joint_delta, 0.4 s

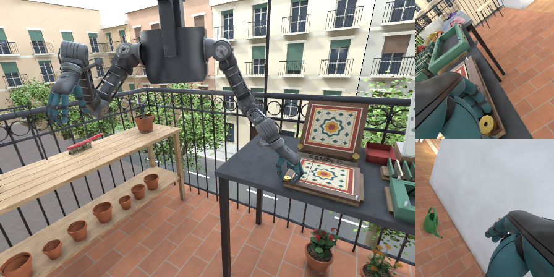R joints 33 26 -14 116 25 -104 23, 556 -243 375, 0 0 -100, 100 0 0, 96, tips 15 -12 123, 21 106 124, 4 106 125, -13 107 122. L joints -11 24 10 97 -7 -70 61, 424 517 41, 0 -1 -100, -48 -88 1, 37, tips 16 -21 124, 24 -73 125, 7 -74 125, -10 -40 63. Torso joints 487. Base. Camera 1209 273 533, -93 -10 -36, -8 99 -6

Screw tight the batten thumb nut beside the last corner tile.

R498500500501500500500500 L681375541355285244819483t499488500i500512500m500511501r500500503 B500500500
